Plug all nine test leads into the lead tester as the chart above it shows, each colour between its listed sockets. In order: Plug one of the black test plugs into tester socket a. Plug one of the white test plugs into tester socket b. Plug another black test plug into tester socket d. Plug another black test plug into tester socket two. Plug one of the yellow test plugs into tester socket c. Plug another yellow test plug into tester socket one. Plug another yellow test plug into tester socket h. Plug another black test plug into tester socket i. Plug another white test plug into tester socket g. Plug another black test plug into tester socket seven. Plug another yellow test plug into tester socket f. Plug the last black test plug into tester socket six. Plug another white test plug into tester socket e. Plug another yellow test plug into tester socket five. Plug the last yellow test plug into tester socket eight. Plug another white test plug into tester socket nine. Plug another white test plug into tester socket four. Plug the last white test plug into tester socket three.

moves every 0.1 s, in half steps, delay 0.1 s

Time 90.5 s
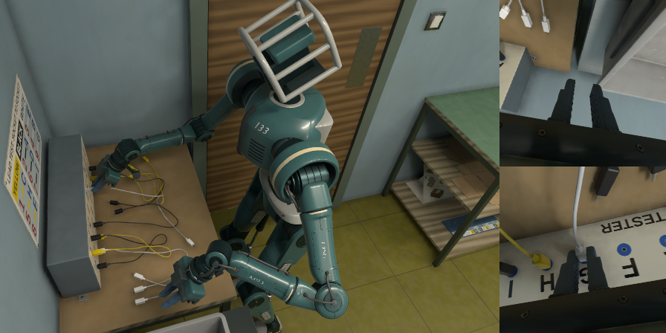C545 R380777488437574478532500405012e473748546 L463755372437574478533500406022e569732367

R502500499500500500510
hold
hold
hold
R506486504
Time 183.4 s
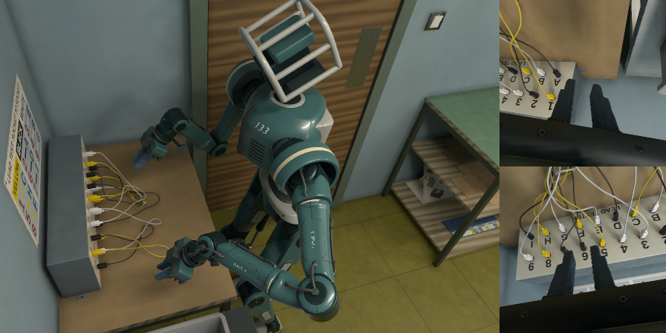C545 R423738484437574478532500405022e487756535 L457755392433574502497500400022e554699350

done
